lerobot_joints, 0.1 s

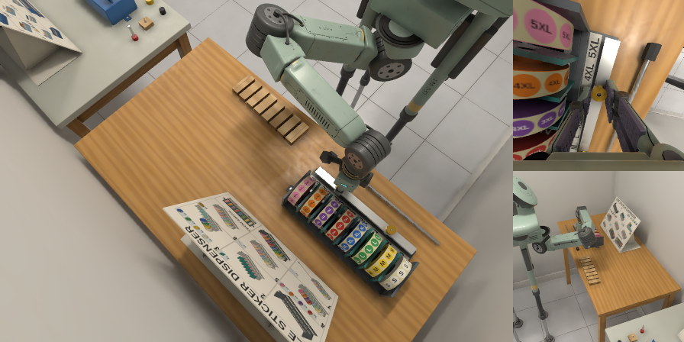R joints 45 111 -80 127 -67 85 160, 563 145 54, 0 0 -100, -97 -23 0, 23. Torso joints 584. Base. Camera 896 174 904, -22 -26 -94, -70 72 -3
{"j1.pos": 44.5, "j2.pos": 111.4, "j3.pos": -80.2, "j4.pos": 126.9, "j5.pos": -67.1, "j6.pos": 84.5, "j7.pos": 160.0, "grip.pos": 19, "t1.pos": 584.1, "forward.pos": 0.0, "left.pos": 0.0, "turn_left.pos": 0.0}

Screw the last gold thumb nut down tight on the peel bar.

{"j1.pos": 44.4, "j2.pos": 109.9, "j3.pos": -79.8, "j4.pos": 126.9, "j5.pos": -68.0, "j6.pos": 85.8, "j7.pos": 151.2, "grip.pos": 28, "t1.pos": 584.2, "forward.pos": -0.1, "left.pos": 0.0, "turn_left.pos": 0.0}
